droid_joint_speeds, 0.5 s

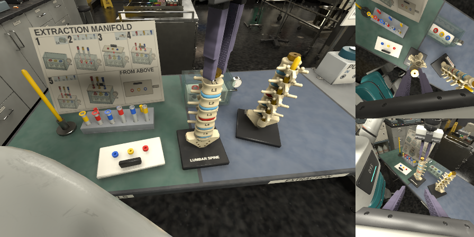R joints 150 73 -107 122 -37 71 -20, 324 -144 344, 19 69 -70, 97 -26 1, 65. L joints 142 24 -118 88 -44 91 126, 429 122 279, 0 0 -100, 96 -29 -1, 24. Torso joints 372. Base. Head 30 46. Camera 140 40 442, 60 35 -72, 50 -87 0

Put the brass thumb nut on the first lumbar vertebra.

[0.00, 0.00, 0.00, 0.00, 0.00, 0.00, 0.00, 0.49, -0.02, 0.00, -0.01, 0.03, -0.01, -0.03, 0.01, 1.00, 0.000, 0.000, 0.000, 0.000, 0.00, 0.00]
